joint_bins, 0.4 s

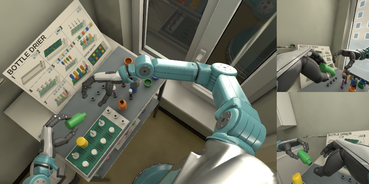R joints 23 49 -24 108 88 -33 20, 505 -162 211, 5 83 -56, 97 10 23, 47, tips 15 15 125, 21 78 126, 4 78 125. L joints 61 33 -73 92 110 -15 3, 515 -44 218, -17 -84 -51, -86 38 -34, 30, tips 15 -23 124, 21 -67 125, 4 -69 125. Torso joints 317. Base. Camera 216 -3 1035, 18 -31 -93, -85 -53 1

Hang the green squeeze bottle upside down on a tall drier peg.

129 152 119 151 70 106 164 125 128 128 128 128 128 128 128 128 128 195 124 54 141 45 136 224 39 128 128 128 128 128 128 128 128 128 129 128 128 128
